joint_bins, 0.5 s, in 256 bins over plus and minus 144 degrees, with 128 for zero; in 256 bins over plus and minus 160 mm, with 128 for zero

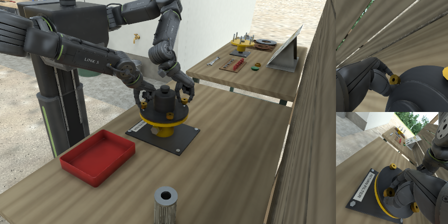R joints 111 40 -124 114 109 -30 -18, 452 -54 145, 0 0 -100, 22 98 0, 11, tips 13 22 104, 14 55 105, 6 37 53, -9 36 47, -18 35 43. L joints 110 14 -124 96 71 -73 116, 565 60 146, 0 0 -100, -87 -49 0, 11, tips 14 -23 104, 12 -57 105, 6 -37 53, -8 -34 48, -18 -34 44. Torso joints 756. Base. Camera 906 -682 572, -42 75 -51, 86 51 4

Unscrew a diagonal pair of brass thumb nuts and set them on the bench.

125 130 132 117 134 122 121 0 128 128 128 128 128 128 128 128 128 128 128 128 128 128 128 132 142 125 140 120 138 115 0 126 128 128 128 128 128 128 127 127 127 127 127 128 127 127 128 128 128 128
